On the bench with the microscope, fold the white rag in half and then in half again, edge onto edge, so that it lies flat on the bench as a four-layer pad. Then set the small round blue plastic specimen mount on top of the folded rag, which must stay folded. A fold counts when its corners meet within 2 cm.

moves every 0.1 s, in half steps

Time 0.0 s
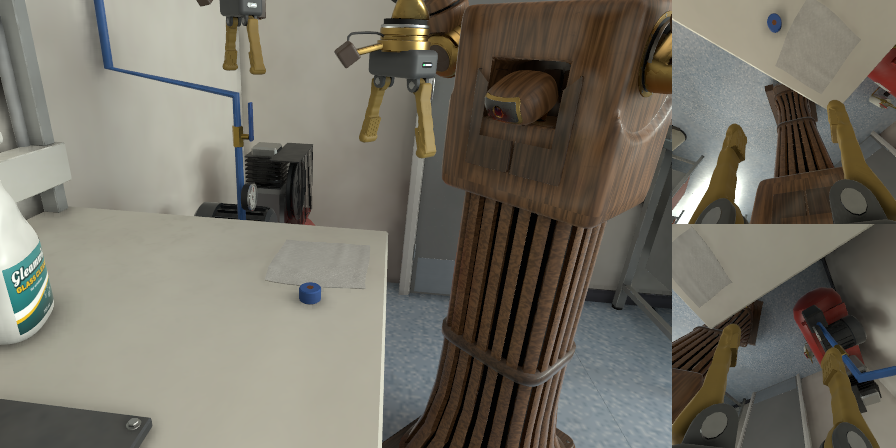C522 R456513481500600500440500580100e528430503 L521533409500600500440500580100e590438403

R506500503 L506500501
Re464526494
Re456526519
Re447530543
Re442534554
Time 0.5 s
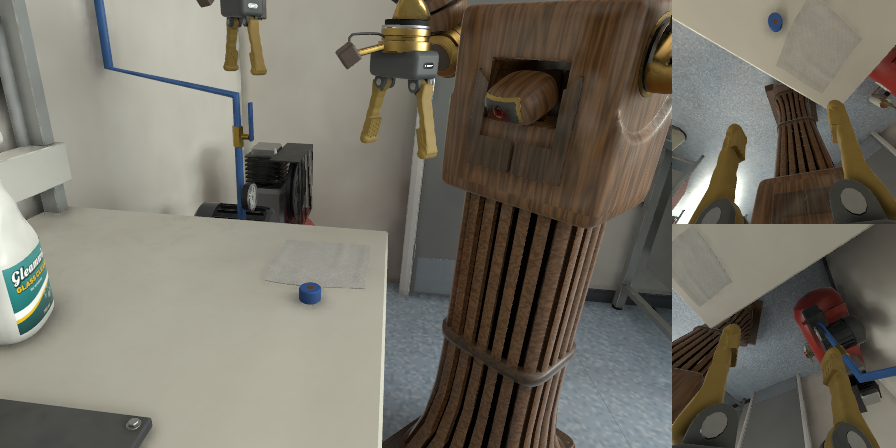C522 R456513481500600500440500580100e527430508 L522533409500600500440500580100e590438403

Re440540556 L502498504
Re438546554
Re436552550
Re437556546
Re435560541
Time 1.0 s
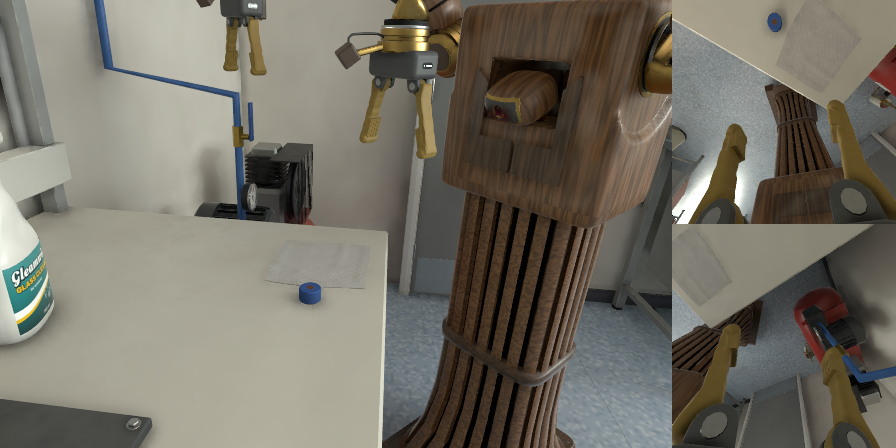C522 R456513481500600500440500580100e520435524 L522533409500600500440500580100e590438403

Re436564537
Re436570531
Re437572526
Re438574518
Re440574512
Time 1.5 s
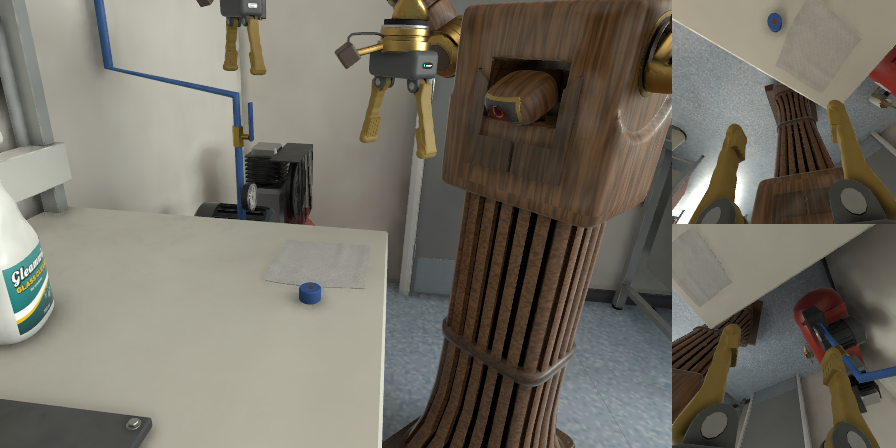C522 R456513481500600500440500580100e512446538 L522533409500600500440500580100e590438403

Re443576504
Re446574496
Re449572491
Re452568483
R517510492502496502500e458558477 L513498491
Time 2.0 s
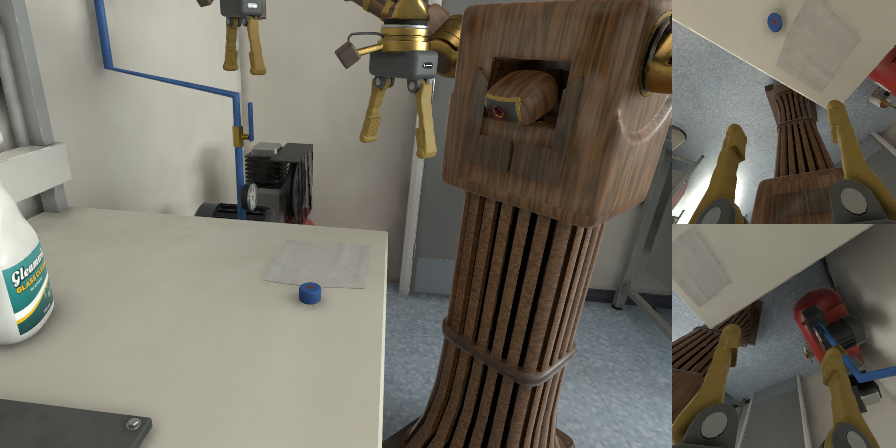C522 R456513481500600500440500580100e504460545 L522533409500600500440500580100e590438403

R542534468505488509500e467536466 L530498467
R568558443508480517500e475514453 L548498441
R586574427512476521500e476498437 L562498424
R593580419512472521500 L567498419
R593582421512472521500 L565498418
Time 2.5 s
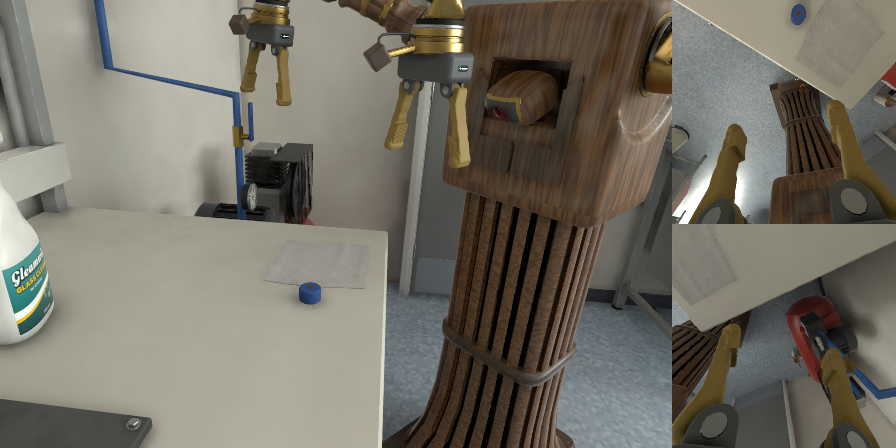C522 R469526469488599506430487570100e501464542 L531533397500600500440500580100e597435397

R591584421512472521500 L565498418
R593584421512472521500 L565500418
R593586419512472521500e479494357 L567498417
R593584419512472521500e484504345 L567498419
R591586421512472521500e489514336 L565498418
